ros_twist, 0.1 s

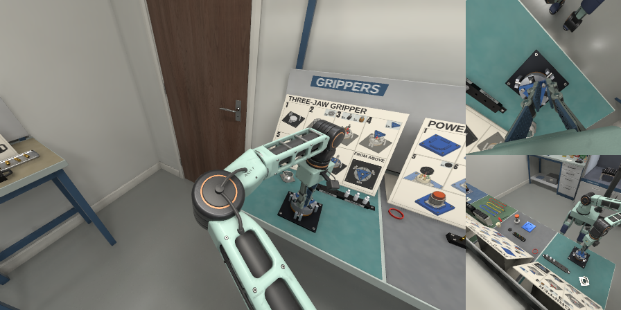R 492 174 85, 1 -1 -100, -86 51 -1, 15. Base. Camera -5 179 606, 70 41 -59, 51 -86 0

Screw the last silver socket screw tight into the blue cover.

twist: {linear: {x: 0.002, y: 0.004, z: 0.005}, angular: {x: 0.02, y: 0.01, z: 2.03}}
gripper: {position: 0.015}
cmd_vel: {linear: {x: 0.000, y: 0.000}, angular: {z: 0.00}}
